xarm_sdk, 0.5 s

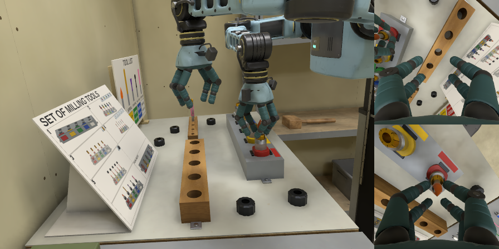R 339 126 130, 0 0 -100, -71 71 0, 20, tips 19 -18 131, 19 19 131, -19 15 130, -19 -16 130. L 494 161 236, 0 0 -100, 86 51 0, 46, tips 19 30 131, 19 -31 131, -19 -31 131, -19 31 131. Base. Camera 474 827 376, 7 -95 -29, -100 -5 -9
right.set_servo_cartesian([339.2, 125.8, 130.0, 180.0, -0.3, -134.9])
right.set_gripper_position(154)
right.move_thumb(18.5, -17.9, 131.1)
right.move_index(18.6, 18.5, 131.2)
right.move_middle(-18.6, 14.9, 130.3)
right.move_ring(-18.6, -15.8, 130.4)
left.set_servo_cartesian([494.1, 161.4, 235.5, 179.8, 0.2, 120.8])
left.set_gripper_position(347)
left.move_thumb(18.8, 30.4, 130.5)
left.move_index(18.6, -31.4, 131.0)
left.move_middle(-18.6, -30.6, 130.7)
left.move_ring(-18.6, 31.1, 130.6)
base.move(0.0, 0.0, 0.0)

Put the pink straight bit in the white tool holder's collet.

right.set_servo_cartesian([346.0, 88.6, 242.4, 180.0, -0.3, -134.4])
right.set_gripper_position(245)
right.move_thumb(18.5, -24.2, 131.1)
right.move_index(18.6, 23.9, 131.1)
right.move_middle(-18.6, 23.9, 131.3)
right.move_ring(-18.6, -23.9, 131.1)
left.set_servo_cartesian([494.0, 161.2, 235.7, 179.8, 0.2, 120.8])
left.set_gripper_position(349)
left.move_thumb(18.8, 30.5, 130.5)
left.move_index(18.6, -31.9, 130.9)
left.move_middle(-18.6, -30.5, 130.8)
left.move_ring(-18.6, 31.4, 130.7)
base.move(0.0, 0.1, 0.0)
